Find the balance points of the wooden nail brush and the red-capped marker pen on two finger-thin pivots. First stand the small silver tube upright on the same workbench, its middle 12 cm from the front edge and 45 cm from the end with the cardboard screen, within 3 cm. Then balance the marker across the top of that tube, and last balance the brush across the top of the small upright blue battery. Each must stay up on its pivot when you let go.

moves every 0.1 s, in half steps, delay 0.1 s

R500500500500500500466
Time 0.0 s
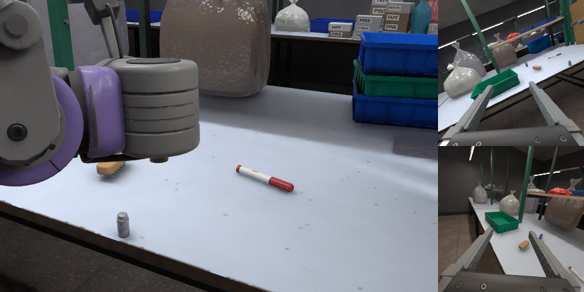C521 R453528384448510585585499552080e420455312 L320541385561509578574529439080e304457293

R502516506492502496500
R504542515477504490500
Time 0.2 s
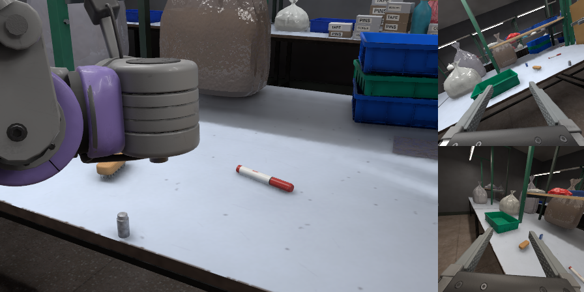C521 R453529384449511585586499552080e420455312 L320541385561509578574529439080e304457293

R505556519468504484500
R504560522467506483500
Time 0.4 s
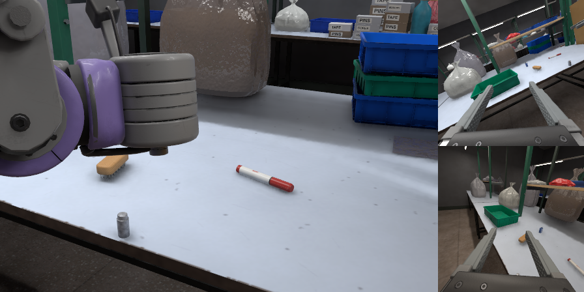C521 R453534386451522584586500551057e419455312 L320541385561509578574529439080e304457293

R506560521467506483500
R507560520467506483500
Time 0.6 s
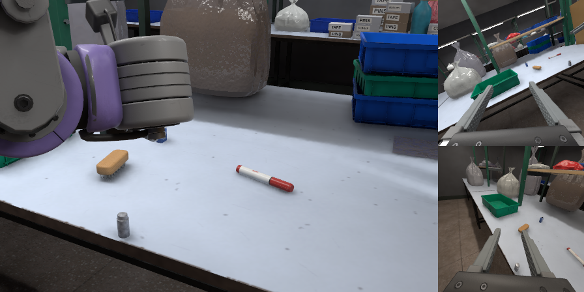C521 R454541389454535582587501549046e416455312 L320541385561509578574529439080e304457293

R507560520467506483500
R506560518467506483500
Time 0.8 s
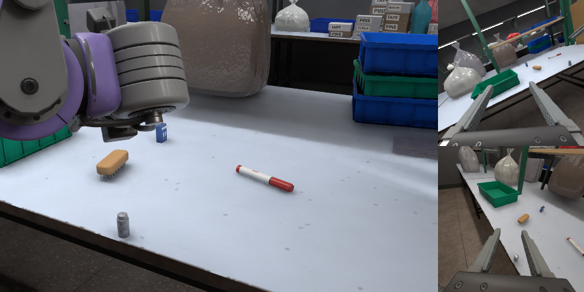C521 R455548391458548577588502547046e414454312 L320541385561509578574529439080e304457293

R506558518467506483500
R508558517467506483500
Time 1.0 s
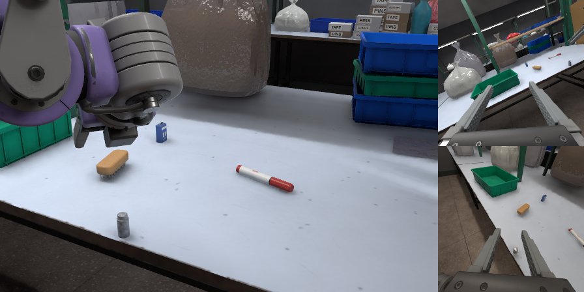C521 R455555393463560571589502545046e413454313 L320541385561509578574529439080e304457293

R507558515467508483500
R507556515467508483500
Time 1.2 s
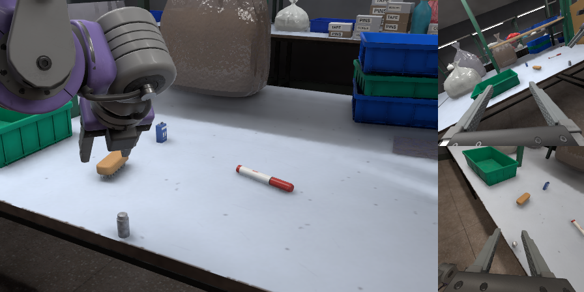C521 R456561395469571563591502542046e412454314 L320541385561509578574529439080e304457293

R507556515467506483500
R508556514467506483500
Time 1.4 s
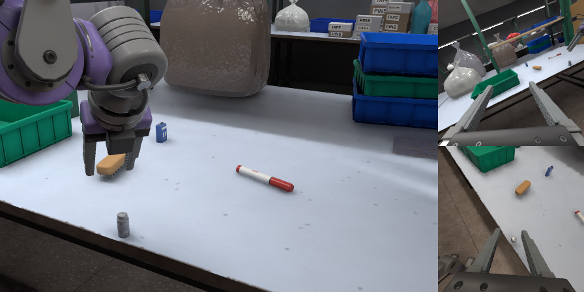C521 R457567396475580554592502540046e412455316 L320541385561509578574529439080e304457293

R509552511471504485500
R506546508479504489500
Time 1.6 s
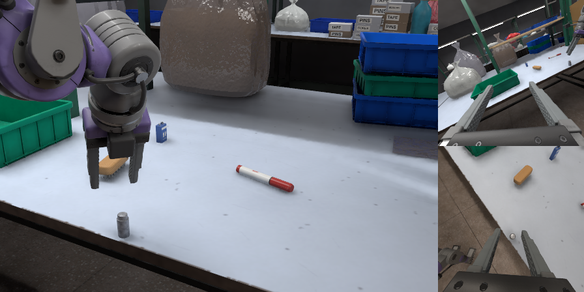C521 R458573398481588544593501538046e413456319 L320541385561509578574529439080e304457293

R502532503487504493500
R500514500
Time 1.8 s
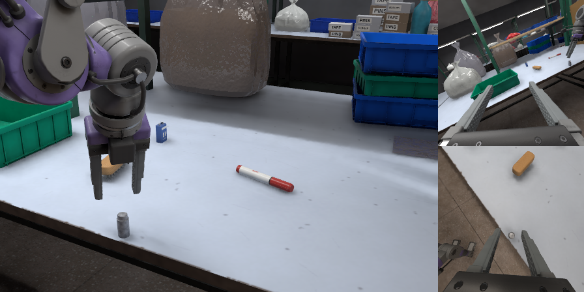C521 R459578399485591538593500536046e414457322 L320542385561509578574529439080e304457293

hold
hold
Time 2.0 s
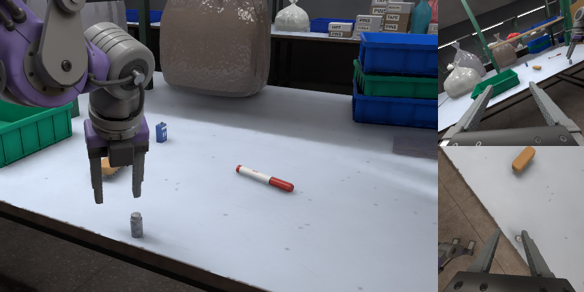C521 R458579399486592537593500536046e414458323 L320541385561509578574529439080e304457293

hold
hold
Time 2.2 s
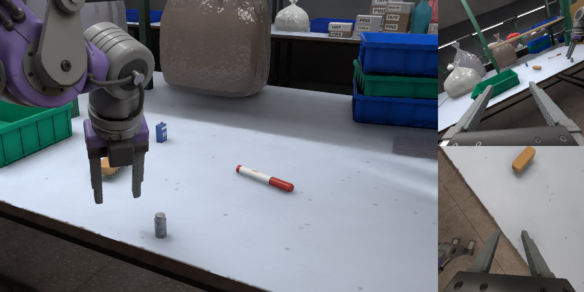C521 R458579399486592537593500536046e414458323 L320541385561509578574529439080e304457293

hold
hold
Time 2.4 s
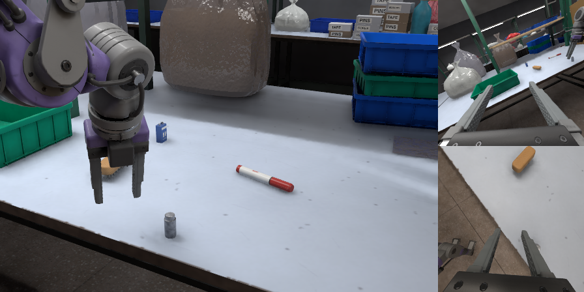C521 R458579399486592537593500536046e414458323 L320541385561509578574529439080e304457293

hold
R504500499
R523500500500508500500
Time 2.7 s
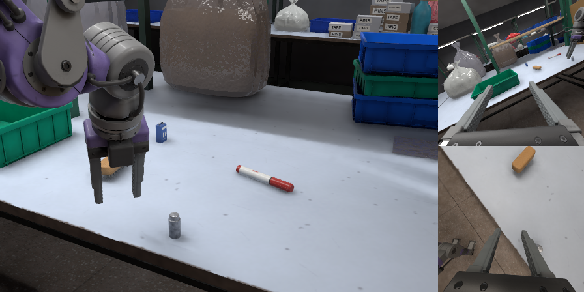C521 R458579399486592537593500536046e414458323 L320541385561509578574529439080e304457293

R547500502500516500500
R570500502500522500500
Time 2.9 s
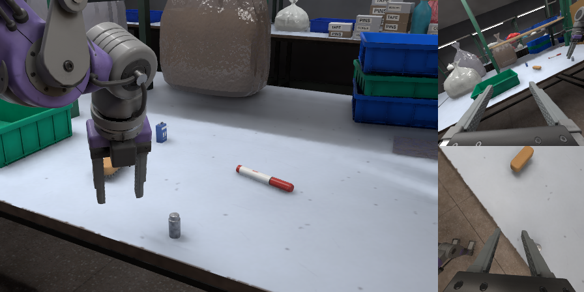C521 R461579398487592537594500533046e415458323 L320541385561509578574529439080e304457293

R580504502500528500500
R570518502500528500500
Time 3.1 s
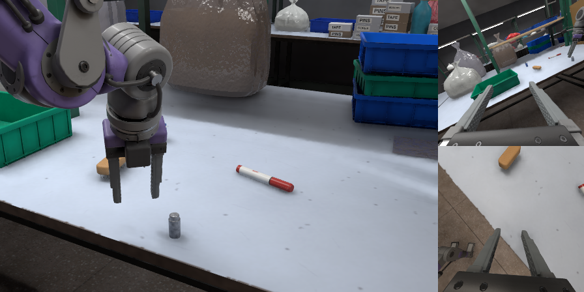C521 R468579399490592538597500526046e418459324 L320541385561509578574529439080e304457293

R553534500500524500500
R530544500500518500500
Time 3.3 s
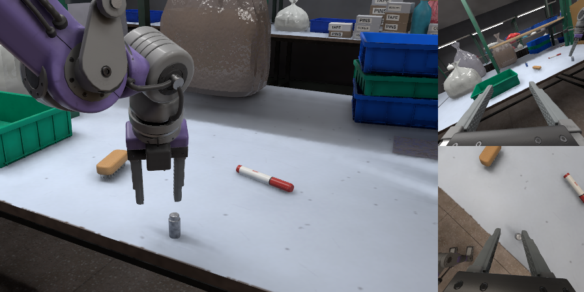C521 R476581399494592539599500515046e422461326 L320541385561509578574529439080e304457293

R510544500500512500500
R500536500
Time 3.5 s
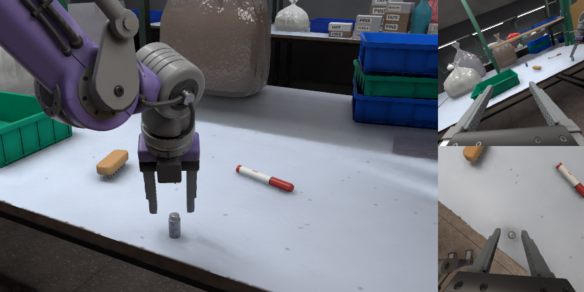C521 R480586399497592540600500508046e425463329 L320541385561509578574529439080e304457293

R499526498
R500514500
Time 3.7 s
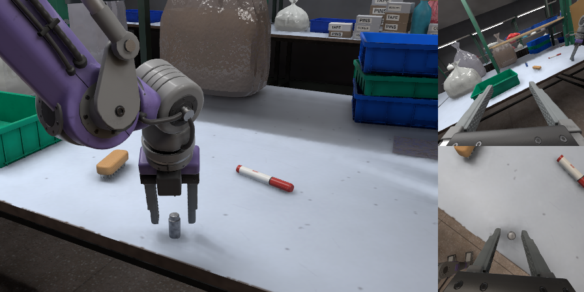C521 R480590399498592540600500505046e427465331 L320541385561509578574529439080e304457293

hold
hold
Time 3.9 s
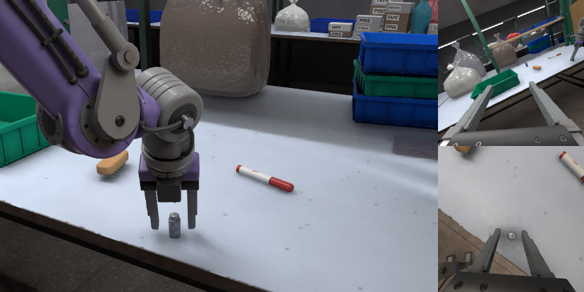C521 R480592399498592540600500505046e428466332 L320541385561509578574529439080e304457293

hold
R499498498500500500470
hold
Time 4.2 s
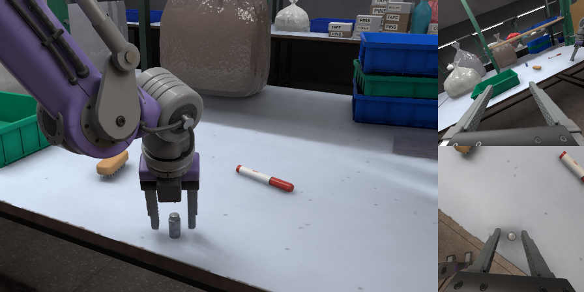C521 R480592399498592540600500505046e428466332 L320541385561509578574529439080e304457293

R500500500
hold
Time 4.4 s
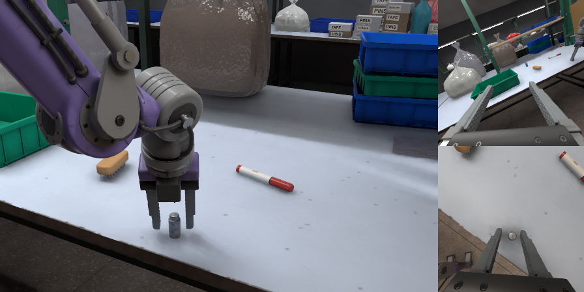C521 R480591398498592540600500505033e428466332 L320541385561509578574529439080e304457293

hold
R500500500500500500495
